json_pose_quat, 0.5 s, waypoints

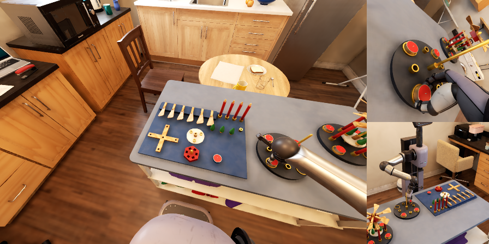R 410 -326 37, -11 5 -99, 50 -86 -10, 32, tips 13 16 104, 20 60 106, 5 61 105, -8 36 46. Base. Camera 122 14 607, 58 14 -81, 23 -97 0
{"arm": {"position": [0.410, -0.326, 0.037], "rotation": [0.039, -0.964, -0.259, 0.044], "gripper": 0.032, "thumb": [0.013, 0.016, 0.104], "index": [0.020, 0.060, 0.106], "middle": [0.005, 0.061, 0.105], "ring": [-0.008, 0.036, 0.046]}, "base": [0.000, 0.000, 0.000]}

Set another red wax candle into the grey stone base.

{"arm": {"position": [0.410, -0.325, 0.034], "rotation": [-0.010, -0.966, -0.257, 0.031], "gripper": 0.017, "thumb": [0.013, 0.028, 0.102], "index": [0.019, 0.053, 0.104], "middle": [0.005, 0.056, 0.104]}}
